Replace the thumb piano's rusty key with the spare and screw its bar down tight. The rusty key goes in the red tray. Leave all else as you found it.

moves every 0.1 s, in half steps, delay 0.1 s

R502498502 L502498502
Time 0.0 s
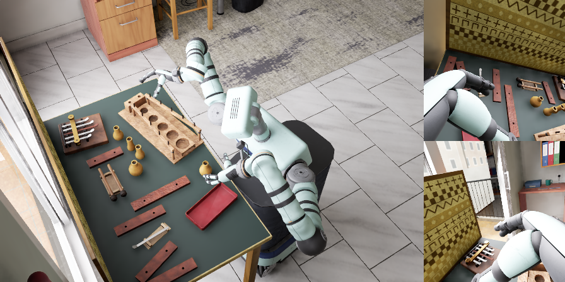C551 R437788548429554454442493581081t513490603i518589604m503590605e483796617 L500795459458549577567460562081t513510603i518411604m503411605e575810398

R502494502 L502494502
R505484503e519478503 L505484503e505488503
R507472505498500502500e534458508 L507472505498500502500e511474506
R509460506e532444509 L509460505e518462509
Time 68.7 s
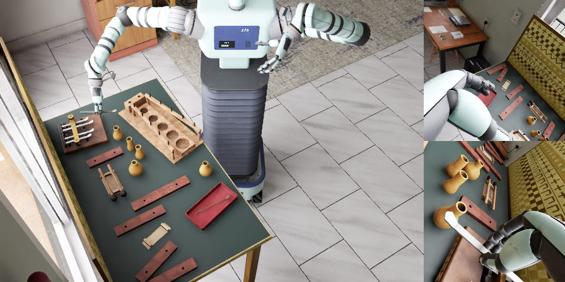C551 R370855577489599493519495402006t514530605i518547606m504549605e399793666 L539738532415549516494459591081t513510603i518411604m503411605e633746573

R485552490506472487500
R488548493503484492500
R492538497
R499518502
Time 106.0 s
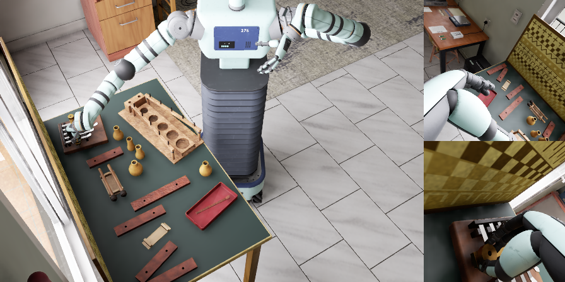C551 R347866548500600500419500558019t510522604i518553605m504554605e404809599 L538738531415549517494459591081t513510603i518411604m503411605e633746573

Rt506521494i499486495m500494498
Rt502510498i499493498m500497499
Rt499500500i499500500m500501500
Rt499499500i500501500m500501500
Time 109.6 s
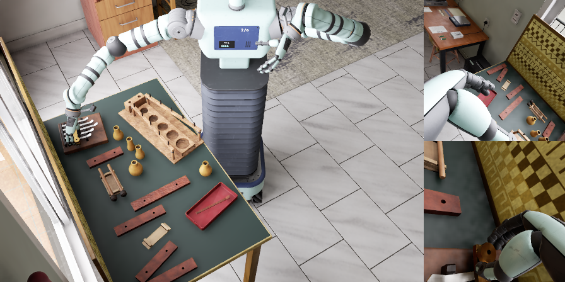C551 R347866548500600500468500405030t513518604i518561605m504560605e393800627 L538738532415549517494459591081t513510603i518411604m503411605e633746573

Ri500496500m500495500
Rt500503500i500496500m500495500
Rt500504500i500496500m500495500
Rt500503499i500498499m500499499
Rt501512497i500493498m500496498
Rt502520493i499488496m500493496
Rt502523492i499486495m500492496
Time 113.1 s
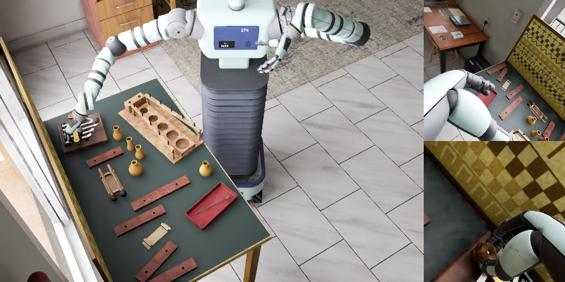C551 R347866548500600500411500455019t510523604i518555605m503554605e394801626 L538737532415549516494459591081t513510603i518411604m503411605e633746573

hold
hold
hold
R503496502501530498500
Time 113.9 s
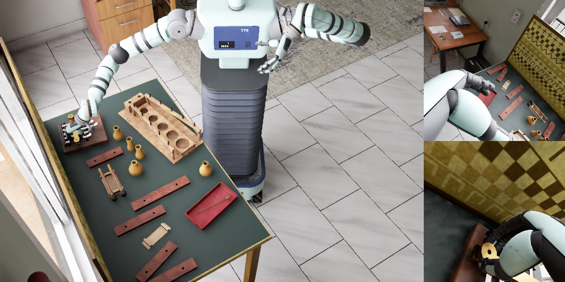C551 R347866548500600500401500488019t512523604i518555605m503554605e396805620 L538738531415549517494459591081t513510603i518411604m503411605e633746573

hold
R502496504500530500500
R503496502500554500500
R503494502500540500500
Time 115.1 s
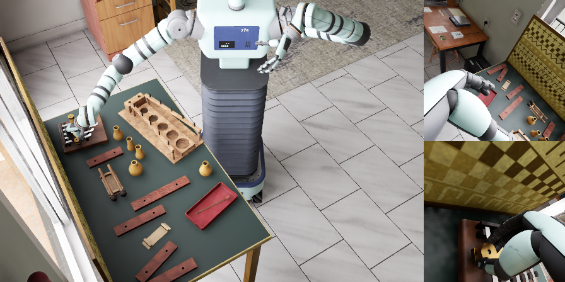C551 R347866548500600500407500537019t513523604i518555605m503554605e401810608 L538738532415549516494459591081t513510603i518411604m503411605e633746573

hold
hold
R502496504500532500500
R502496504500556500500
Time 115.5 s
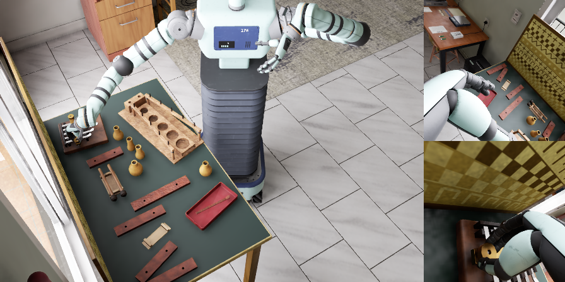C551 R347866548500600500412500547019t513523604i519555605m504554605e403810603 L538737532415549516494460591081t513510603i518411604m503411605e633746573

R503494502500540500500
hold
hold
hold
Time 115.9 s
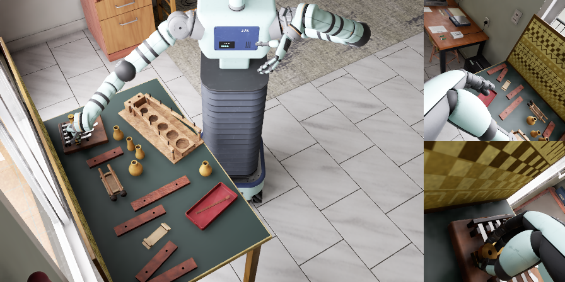C551 R347866548500600500421500561019t512523604i519555605m504555605e405809597 L538738532415549517494459591081t513510603i518411604m503411605e633746573

R505496504t507517495i498489496m500492497
R505496504t503506499i499496499m500497499
Rt500499500i500501500m500501500
Rt501499500i500501500m500501500
Rt501499500i500502500m500502500
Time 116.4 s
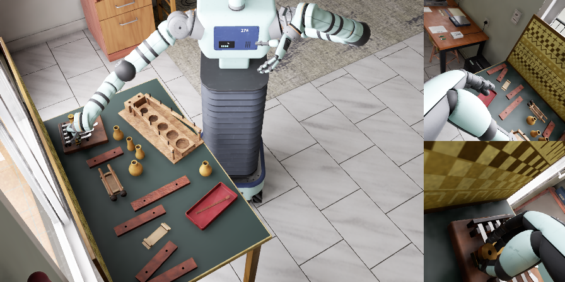C551 R347866548500600500421500562022t510522604i519556605m503556606e405809597 L538738532415549517494459591081t513510603i518411604m503411605e633746573

R503496505500502500500t501498500i500502500m500502500
Rt501494500i500506500m500506500
R503496502t501493500i499508500m500507500
Rt501495500i499506500
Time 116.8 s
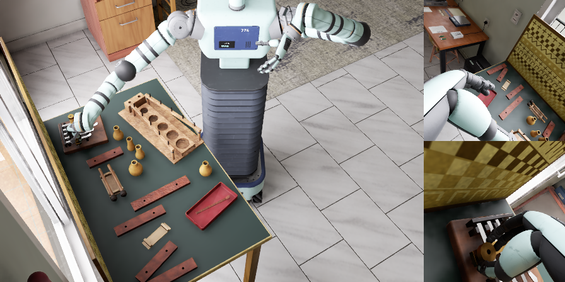C551 R347866549500600500422500562030t511518604i519560605m503560606e405809597 L539737532415549517494459591081t513510603i518411604m503411605e633746573

Ri499502500
hold
hold
R503472502t501497500i500502500m500503499
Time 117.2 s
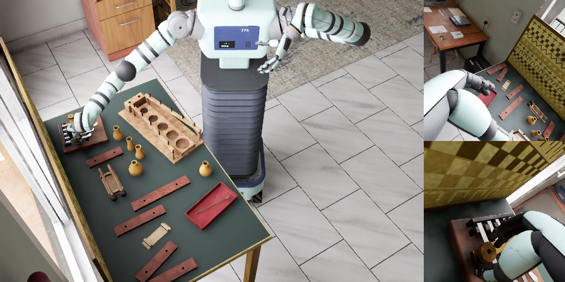C551 R347867548500600500422500562037t512515604i518564605m503564606e405809596 L538738532415549517494459591081t513510603i518411604m503411605e633746573

R503448502499498502500t501496500i500504500m500504499
R508430506498488503500m500504500
R511424512495476506500e470492563
R518438516494466511500e469492575
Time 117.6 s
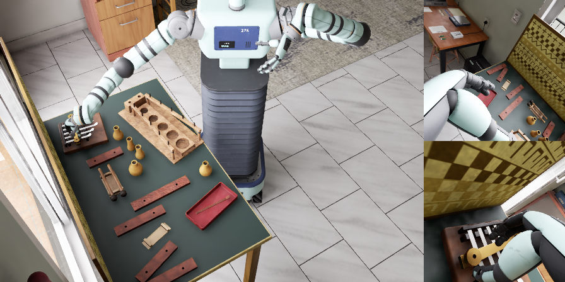C551 R348853549497600498416499555045t513511604i518568605m503568605e401808606 L538738532415549517494459591081t513510603i518411604m503411605e633746573

R522458517494462513500e473492579
R523474516496458512500
R522480515497458513500
R522482515496458515500
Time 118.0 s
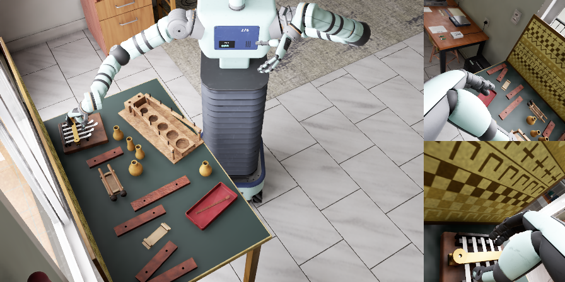C551 R352847552488599492404491527045t513511604i518568605m503568605e396805623 L538737532415549517494459591081t513510603i518411604m503411605e633746573

R523482516498458516500
R522482517500458516500
R522482517500460516500
R522482515500460516500
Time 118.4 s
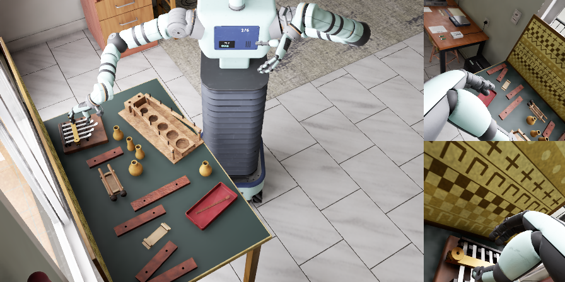C551 R357844555479597487402479496045t513511604i518568605m503568605e393799637 L538737532415549517494459591081t513510603i518411604m503411605e633746573

R522482515502460517500
R522482515501460518500e495460547
R522484515501462518500e496458543
R520484516504464518500e500466538
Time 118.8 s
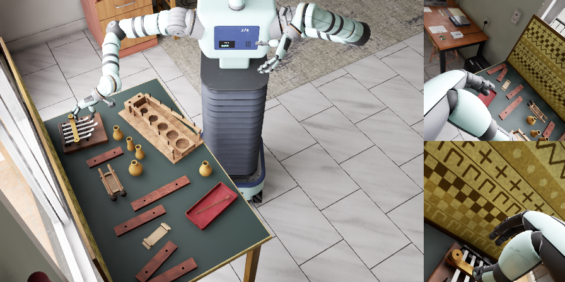C551 R360841557472594481410467471045t513511604i518568605m503568605e392793645 L538737532415549517494459591081t513510603i518411604m503411605e633746573

R519484515505466517500e503472535
R519484515505466517500e504472531
R517486514505468519500e504474531
R516486512504472518500e504478524
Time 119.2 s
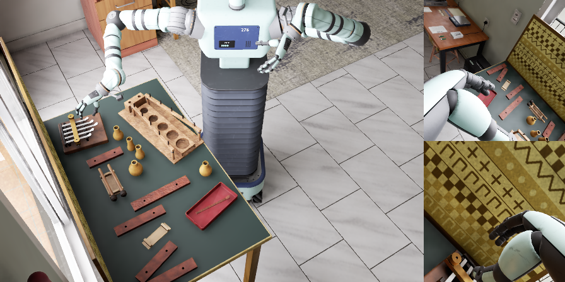C551 R364838560464590476429457445045t513511604i518568605m503568605e393785655 L539738532415549517494459591081t513510603i518411604m503411605e633746573

R515486510504476514500
R509492507504486508500
hold
hold
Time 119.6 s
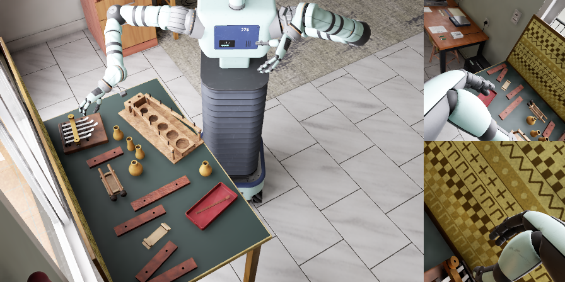C551 R366837561461588474438454436045t513511604i518568605m503568605e393782658 L539738532415549517494459591081t513510603i518411604m503411605e633746573

R502496501
hold
hold
hold
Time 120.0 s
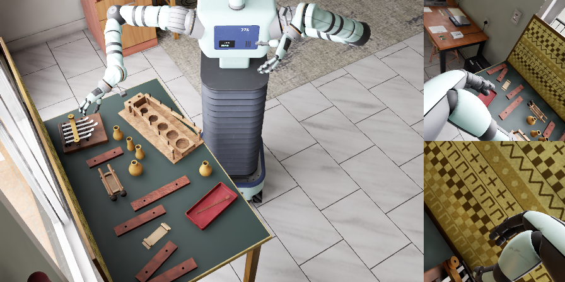C551 R366836561461588474438454436045t513511604i518568605m503568605e393782658 L538738532415549517494459591081t513510603i518411604m503411605e633746573

hold
hold
hold
hold
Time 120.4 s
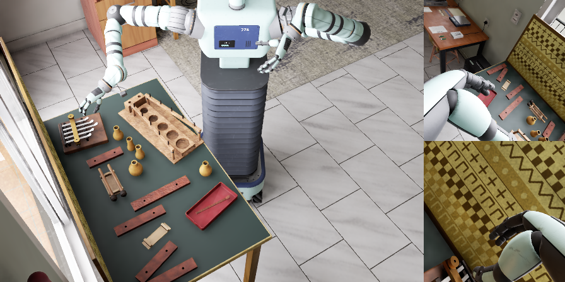C551 R366836561461588474438454436045t513511604i518568605m503568605e393782658 L539737532415549517494459591081t513510603i518411604m503411605e633746573

done
